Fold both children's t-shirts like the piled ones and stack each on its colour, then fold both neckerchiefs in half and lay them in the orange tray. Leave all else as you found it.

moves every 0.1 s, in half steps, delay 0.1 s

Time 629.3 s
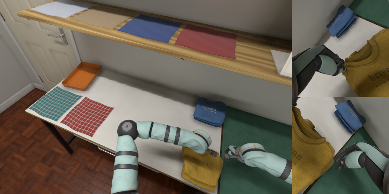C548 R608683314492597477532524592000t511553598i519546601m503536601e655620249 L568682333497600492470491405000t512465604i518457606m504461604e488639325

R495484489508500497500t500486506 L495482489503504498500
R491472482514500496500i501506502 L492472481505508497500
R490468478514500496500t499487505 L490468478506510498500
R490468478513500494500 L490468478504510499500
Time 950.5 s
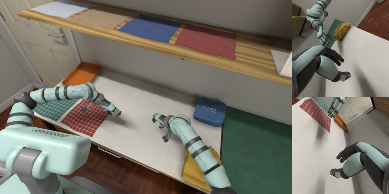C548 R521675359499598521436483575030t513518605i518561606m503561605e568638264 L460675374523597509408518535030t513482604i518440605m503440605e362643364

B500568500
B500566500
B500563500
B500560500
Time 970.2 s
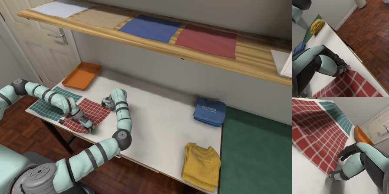C548 R445704406496600503412495548043t513512605i518567606m503567606e479658324 L426703361500600500408500539000t512465604i518458605m503460605e336650395

R487510499499496498500
R487510499499496498500
R492512498499498498500
R497510499
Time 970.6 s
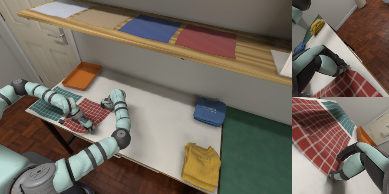C548 R442707406497600501411497545043t513512605i518567606m503567606e478658326 L426703361500600500408500539000t512465604i518458605m503460605e336649395

R499506498
hold
hold
R496498501t500505500i500494500m500494500
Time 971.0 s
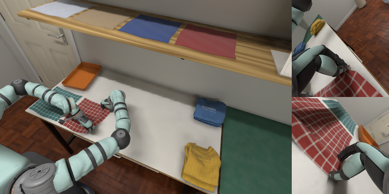C548 R442708406498600501411497545043t513512605i518567606m503567606e478659326 L426703361500600500408500539000t512465604i518458605m503460605e336649395

hold
R493498500i500494500m500494500
R493498500t500504500i500493500m500494500
R493498500t500504500i500493500m500494500
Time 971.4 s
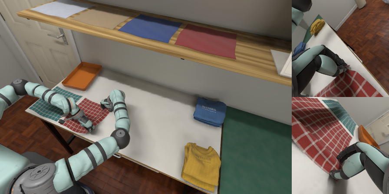C548 R442708407498600501411498545032t513516605i518560606m503560606e477659326 L426703361500600500408500539000t512465604i518458605m503460605e336649395

R493498500t500504500i500493500m500494500
R493498500t500505500i500493500m500494500
R494498502t500505500i500493500m500494500
R494498502t500505500i500492499m500494499
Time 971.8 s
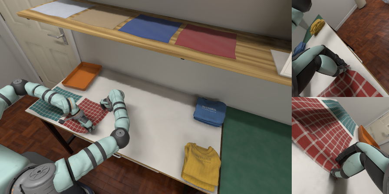C548 R441708407498600501411498545018t513520605i518550606m503552606e477659327 L426703361500600500408500539000t512465604i518458605m503460605e336649395

Rt500505500i500492499m500494499
R493498500t500506500i500493499m500494500
R493498500t500506500i500495499m500495500
R493498500t500506500i500495499m500495500
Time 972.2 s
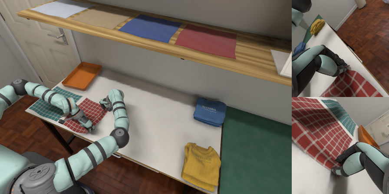C548 R440708407498600501411498545007t512525605i518543605m503546605e476659327 L426703361500600500408500539000t512465604i518458605m503460605e336649395

R494498502t500507500m500495500
R494498502t500507500i500497499m500495500
R493498500t500508499
Rt501513496i499493497m501496498
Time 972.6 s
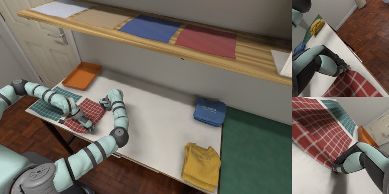C548 R439708408498600501411497545000t513528606i518540605m503541606e476659328 L426703361500600500408500539000t512465604i518458605m503460605e336649395

R497500499t503528488i497484492m501491495
Rt505539477i495475485m501486491
Rt506542474i495473483m501485490
hold
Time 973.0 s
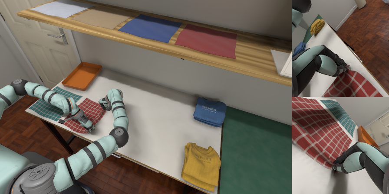C548 R438708408498600501411497545000t513531605i518540605m504540606e476659328 L426703361500600500408500539000t512465604i518458605m503460605e336650395

Rt506541474
Rt506541474m502485491
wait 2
R497494499
R496490501
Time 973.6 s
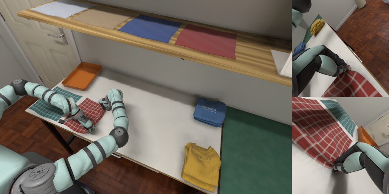C548 R438708408498600501411497545000t512531605i518540605m503540606e476659328 L426703361500600500408500539000t512465604i518458605m503460605e336650395

R493486500
R493484500
R493484500501500502500
R493486500
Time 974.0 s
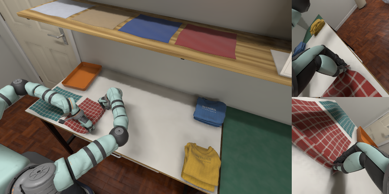C548 R437706409498600501411497545000t512531605i518540605m503540606e476658329 L426703361500600500408500539000t512465604i518458605m503460605e336649395

R494490499
hold
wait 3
R497496499 L497496499
R494492502501500497500 L488490503
